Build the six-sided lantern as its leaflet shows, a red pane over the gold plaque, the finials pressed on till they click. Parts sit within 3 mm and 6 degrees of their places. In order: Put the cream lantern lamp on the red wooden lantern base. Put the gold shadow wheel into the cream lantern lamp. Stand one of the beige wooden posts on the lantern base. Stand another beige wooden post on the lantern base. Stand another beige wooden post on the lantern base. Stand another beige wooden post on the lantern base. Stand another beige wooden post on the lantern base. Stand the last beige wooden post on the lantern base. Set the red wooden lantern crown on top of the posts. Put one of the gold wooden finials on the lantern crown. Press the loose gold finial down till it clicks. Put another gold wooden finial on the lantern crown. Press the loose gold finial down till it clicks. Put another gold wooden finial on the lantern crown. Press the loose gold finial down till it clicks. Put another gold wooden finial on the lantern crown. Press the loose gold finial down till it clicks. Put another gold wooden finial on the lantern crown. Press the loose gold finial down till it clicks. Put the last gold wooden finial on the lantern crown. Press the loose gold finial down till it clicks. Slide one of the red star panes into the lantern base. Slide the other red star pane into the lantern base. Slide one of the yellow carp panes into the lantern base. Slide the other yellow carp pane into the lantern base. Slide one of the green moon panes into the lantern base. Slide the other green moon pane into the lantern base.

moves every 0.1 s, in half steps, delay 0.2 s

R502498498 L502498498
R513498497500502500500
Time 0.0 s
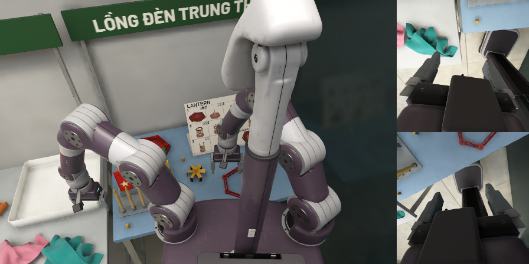C545 R517723415500600500600500498094e540608385 L392727379499600500600501497094e428612364

R528500494500506500500
R556502487500514500500
R584502481500520500500
R603502478500526500500
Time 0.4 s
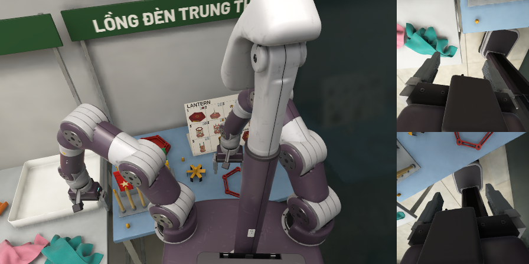C545 R521723414500600500600500495094e541607385 L392727379500600500600500497094e428612364

R609502476500532500500
R610502474500536498500
R609500476500538498500
R611500476500542498500
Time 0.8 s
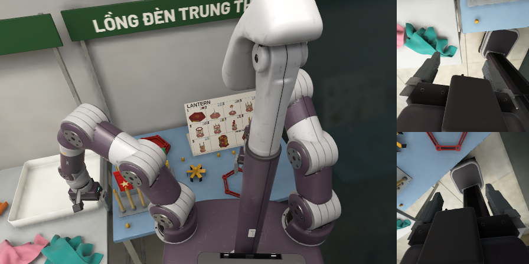C545 R543724410499600500596501474094e553604384 L392727379500600500600500497094e428612364

R612498474498544498500
R610496470498546498500
R611496466500550498500
R608496461500552498500
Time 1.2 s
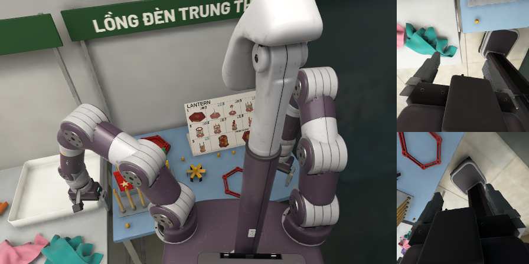C545 R569724404499600500581501441094e571601382 L392727379500600500600500497094e428612364

R607496457498552498500e559498463 Le498500500
R597496455499550496500
R584496458499544496500
R564496468498534498500
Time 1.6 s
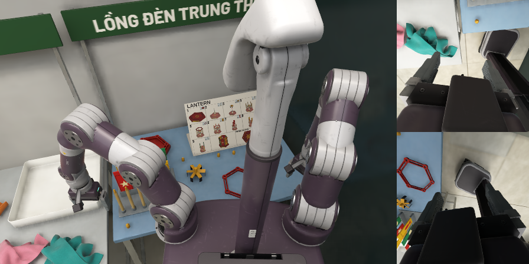C545 R589724397498600501557502418094e582600378 L392727379500600500600500497094e428612364

R543500478498524498500
R523500486498512498500
hold
hold
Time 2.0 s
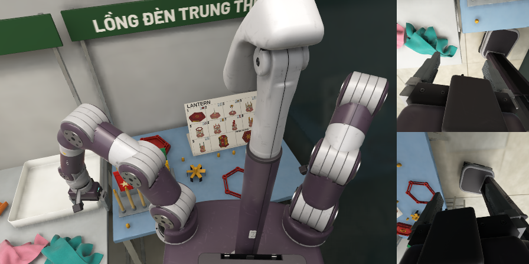C545 R601723391499600501536501407094e590600372 L392727379499600500600501497094e428612364

hold
B503500500
B511500500
R504500503 B522500500
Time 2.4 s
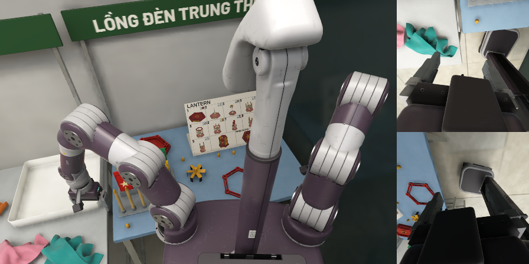C545 R601723391500600500536501407094e590600372 L392727379499600500600501497094e428612365

B533500500
B542500500
B550499500
B557499500
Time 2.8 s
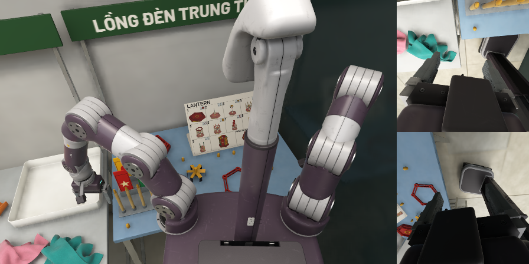C545 R602723404500600501536501407094e590600386 L392727392499600500600501497094e428612378

B562500500
B564500500
B565499500
B564499500
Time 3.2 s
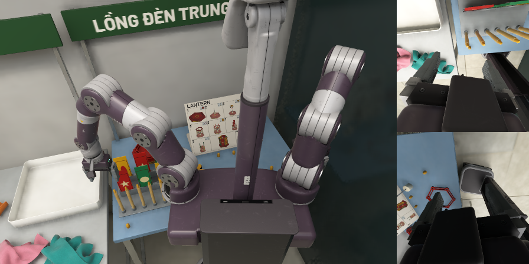C545 R603723431500600500536500407094e591600412 L393727419499600500600501497094e429612404

B562500500
B557500500
B550499500
B541499500
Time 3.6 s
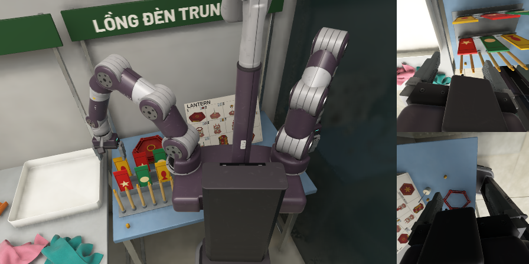C545 R604723458500600500536500407094e592600439 L394727446499600500600501497094e430612431

B532500500
B521500500
B510500500
hold
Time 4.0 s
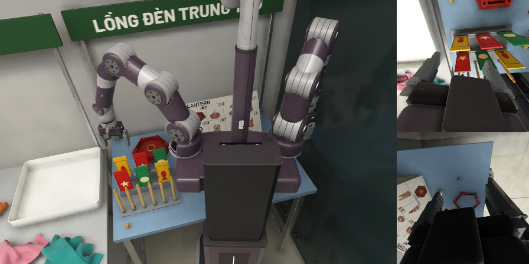C545 R604723473500600500536500407094e593600453 L395727461499600500600501497094e431612445

hold
hold
hold
hold
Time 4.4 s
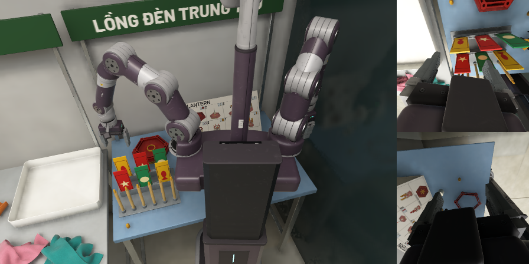C545 R604723472500600501536501407094e593600454 L395727460499600500600501497094e431612446

hold
hold
hold
L516500501500500500460
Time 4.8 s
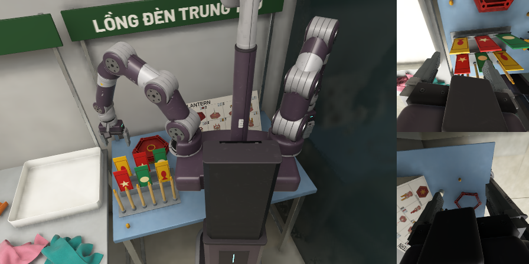C545 R604723473500600500536500407094e593600454 L395727461499600500600501497094e431612446

L537504508500500500460
L565508513500502500460
L586510520500504500481
L599512523500506500500
